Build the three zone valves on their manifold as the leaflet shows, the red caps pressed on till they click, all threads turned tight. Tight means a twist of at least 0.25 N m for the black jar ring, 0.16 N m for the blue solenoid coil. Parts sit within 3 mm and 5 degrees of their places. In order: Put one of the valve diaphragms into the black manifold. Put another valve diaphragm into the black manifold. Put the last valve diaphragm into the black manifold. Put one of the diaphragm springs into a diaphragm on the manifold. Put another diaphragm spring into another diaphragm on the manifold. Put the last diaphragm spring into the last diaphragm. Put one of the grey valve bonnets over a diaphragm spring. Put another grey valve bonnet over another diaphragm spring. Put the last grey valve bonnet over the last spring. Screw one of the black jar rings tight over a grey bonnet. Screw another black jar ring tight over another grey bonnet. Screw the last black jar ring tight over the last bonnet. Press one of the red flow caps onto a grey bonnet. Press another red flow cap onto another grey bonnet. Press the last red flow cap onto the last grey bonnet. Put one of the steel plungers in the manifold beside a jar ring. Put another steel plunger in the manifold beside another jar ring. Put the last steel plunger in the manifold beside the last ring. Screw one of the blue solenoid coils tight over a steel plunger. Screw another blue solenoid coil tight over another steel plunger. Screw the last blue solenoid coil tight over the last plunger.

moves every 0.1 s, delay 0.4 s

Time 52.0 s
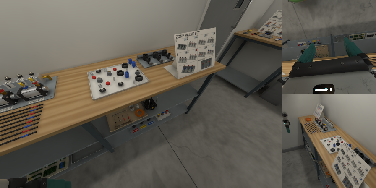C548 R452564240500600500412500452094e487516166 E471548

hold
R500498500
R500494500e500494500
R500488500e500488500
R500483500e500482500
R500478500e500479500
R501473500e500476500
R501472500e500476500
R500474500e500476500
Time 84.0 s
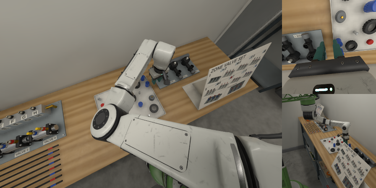C568 R520634323500600501412500453027e476573253 E472568

R462500457500492500500e501487446
R462500457500492500500e505488448
R461500458499493500500
R462500458499493500500
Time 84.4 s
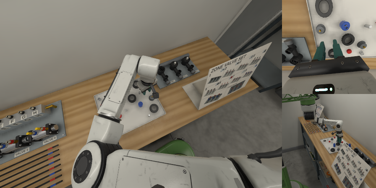C568 R504634305500600500417500444027e473570229 E472568

R461501457499493500500
R462503458500493500500
R462505458500493500500
R463509459500492500500e515492469
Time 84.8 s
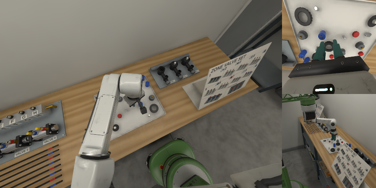C568 R488634288500600500424500435027e474565207 E472568

R464514460500493500500e514494475
R471522468500495500500
R481527478500497501500
R491519489
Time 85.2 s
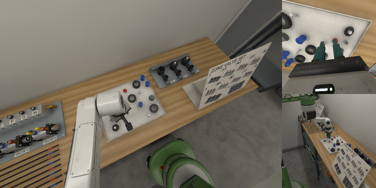C568 R472636270500600500431500428027e480561189 E472568

R497507497
hold
hold
hold
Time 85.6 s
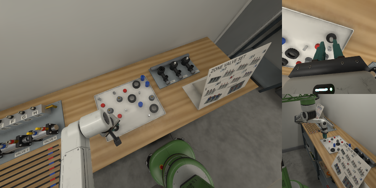C568 R460644257500600500437501423027e485561182 E472568

R500507500
R500514500
R501515500
R500511500
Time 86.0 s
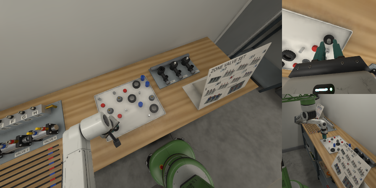C568 R459646256500600500437500423027e486562182 E472568

R500506500
hold
hold
R500500500500500500472
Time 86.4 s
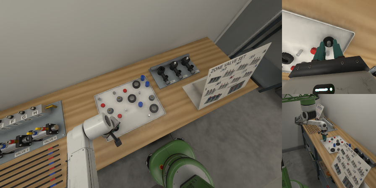C568 R459651256500600500437500423027e486565183 E472568

hold
hold
hold
hold
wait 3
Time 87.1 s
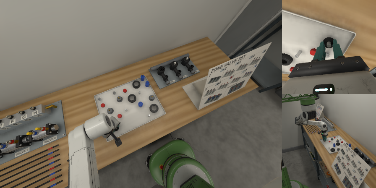C568 R459652256500600500437500423025e487565183 E472568

R500495499
R500488500
R500482500
R501478500
R500482500
